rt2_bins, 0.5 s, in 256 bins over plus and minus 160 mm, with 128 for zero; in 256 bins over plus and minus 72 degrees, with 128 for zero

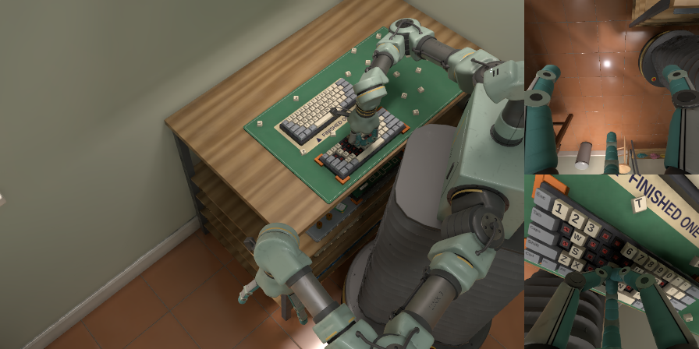R 345 -178 49, 0 0 -100, -45 -89 0, 0, tips 0 -7 147, 2 4 145, -10 6 146. L 401 434 245, 0 0 -100, 0 -100 0, 142, tips 0 82 147, 71 -41 147, -71 -41 147. Base. Camera 257 825 1386, 21 -50 -84, -94 -34 -4

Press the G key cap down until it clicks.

0 135 111 157 128 129 137 187 128 103 132 155 143 136 106 141 135 129 128 128 128 128 128 0 128 128 128 128 128 128 128 128 128 128 128 128
